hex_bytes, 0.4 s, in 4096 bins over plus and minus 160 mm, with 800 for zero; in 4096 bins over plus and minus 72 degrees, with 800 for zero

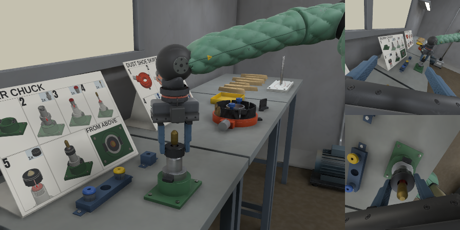R 6 306 747, 0 100 -1, 98 0 17, 51. L -316 75 272, 10 14 99, 99 -3 -10, 110. Base. Camera 429, 0 28 96, 100 0 0

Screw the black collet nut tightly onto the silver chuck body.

7FD7FE7FF8087FCCF09FF7FF7FF7FC800800800000800800800
